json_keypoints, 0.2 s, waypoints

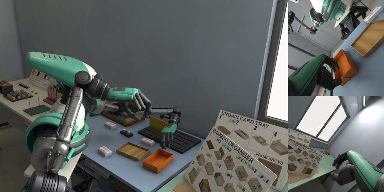R 399 -268 1255, 50 0 -87, 87 1 50, 18, tips 15 30 124, 24 63 125, 7 63 125, -10 41 66, -21 39 59. L 519 262 834, 5 -36 -93, 59 76 -27, 26, tips 14 -27 125, 24 -67 126, 6 -68 125, -10 -40 66, -22 -39 59. Base. Camera 437 -1059 1605, -4 94 -33, 100 4 1
{"right": {"points": [339.4, -267.5, 1358.8, 382.9, -267.7, 1245.3, 415.9, -267.5, 1264.4], "thumb": [15.0, 30.2, 124.3], "index": [23.5, 63.5, 125.0], "middle": [6.7, 63.3, 125.4], "ring": [-9.8, 40.5, 65.7], "little": [-21.4, 38.7, 59.3]}, "left": {"points": [513.1, 305.1, 945.4, 532.2, 279.0, 827.6, 505.1, 244.1, 839.9], "thumb": [14.4, -26.7, 124.5], "index": [24.1, -67.4, 125.9], "middle": [6.1, -67.6, 125.2], "ring": [-10.0, -40.5, 65.8], "little": [-21.6, -38.8, 59.4]}, "base": [0.0, 0.0, 0.000]}

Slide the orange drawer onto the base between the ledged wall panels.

{"right": {"points": [340.0, -268.4, 1358.8, 383.4, -267.8, 1245.4, 416.1, -267.7, 1264.1], "thumb": [15.3, 30.9, 124.4], "middle": [6.7, 62.7, 125.4], "ring": [-9.8, 40.6, 65.5], "little": [-20.8, 39.6, 59.3]}, "left": {"points": [512.7, 304.4, 938.9, 531.9, 278.4, 821.1, 505.3, 243.6, 833.3], "thumb": [14.5, -26.7, 124.5], "ring": [-10.1, -40.5, 65.8], "little": [-21.2, -39.2, 59.2]}, "base": [0.0, -0.1, -0.001]}
